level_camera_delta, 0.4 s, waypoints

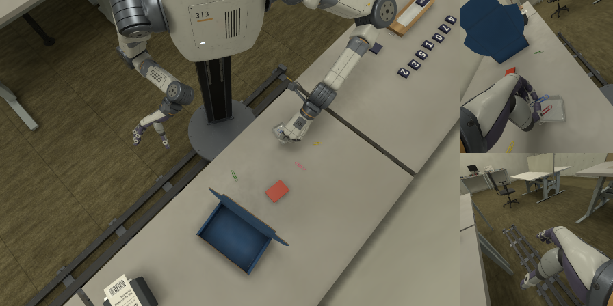R -302 898 356, -9 72 -69, -99 0 13, 96, tips 15 -12 123, 21 106 124, 4 106 125, -13 107 122, -28 104 102. L 199 972 421, -15 99 7, 58 2 82, 0, tips 18 -35 106, 19 -55 108, 6 -43 69, -10 -41 61, -22 -40 55. Base. Camera 1013, -2 94 33, 100 2 0

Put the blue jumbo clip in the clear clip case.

R500500500 L504513511501504501500t499497499i500502499m500500499r500500500l500500500 B500500500
